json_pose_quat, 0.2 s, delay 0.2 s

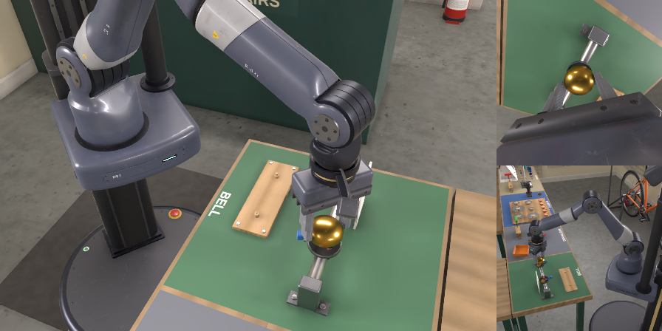R 580 225 956, 0 1 -100, -13 -99 -1, 57. Base. Camera 951 -97 1537, -65 33 -68, 47 88 -3
{"arm": {"position": [0.580, 0.225, 0.956], "rotation": [0.004, -0.998, 0.063, 0.001], "gripper": 0.057}, "base": [0.000, 0.000, 0.000]}

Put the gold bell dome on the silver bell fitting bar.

{"arm": {"position": [0.583, 0.226, 0.943], "rotation": [0.004, -0.998, 0.063, 0.000], "gripper": 0.048}}
